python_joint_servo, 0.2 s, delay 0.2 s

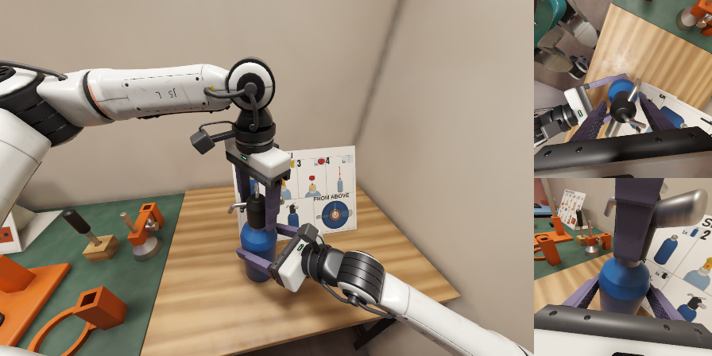R joints 44 27 -69 118 -143 41 16, 416 133 128, 35 83 -44, 92 -39 0, 93. L joints 110 34 -92 106 -72 94 -140, 412 121 240, 0 0 -100, 52 85 0, 76. Torso joints 317. Base. Camera 153 24 541, 77 23 -60, 28 -96 0
right.servo_j([0.763, 0.474, -1.211, 2.057, -2.495, 0.722, 0.280])
right.gripper.move(0.093)
left.servo_j([1.917, 0.601, -1.612, 1.851, -1.251, 1.639, -2.437])
left.gripper.move(0.076)
torso.move(0.317)
base.move(0.000, 0.000, 0.000)

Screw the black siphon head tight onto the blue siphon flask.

right.servo_j([0.761, 0.473, -1.214, 2.053, -2.496, 0.724, 0.279])
right.gripper.move(0.083)
left.servo_j([1.965, 0.587, -1.569, 1.803, -1.197, 1.705, -2.450])
